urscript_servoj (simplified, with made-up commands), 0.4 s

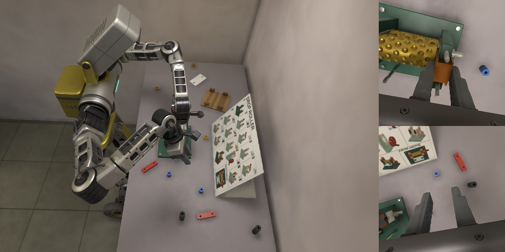R joints 135 69 -108 116 93 -92 -132, 427 -321 324, 41 -11 -90, -8 -99 9, 29. L joints 103 -6 -102 79 -75 80 83, 397 -106 157, 0 0 -100, 2 -100 0, 22. Torso joints 443. Base. Camera 393 -799 1166, 4 59 -80, 100 2 6
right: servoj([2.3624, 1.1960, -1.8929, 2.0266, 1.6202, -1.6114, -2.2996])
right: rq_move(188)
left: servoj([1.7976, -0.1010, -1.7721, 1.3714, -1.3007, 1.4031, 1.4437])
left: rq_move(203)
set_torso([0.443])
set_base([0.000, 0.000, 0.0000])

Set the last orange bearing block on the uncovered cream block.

left: servoj([1.7801, -0.1025, -1.7862, 1.3743, -1.3155, 1.3857, 1.4474])
left: rq_move(255)
set_base([0.000, 0.000, 0.0001])
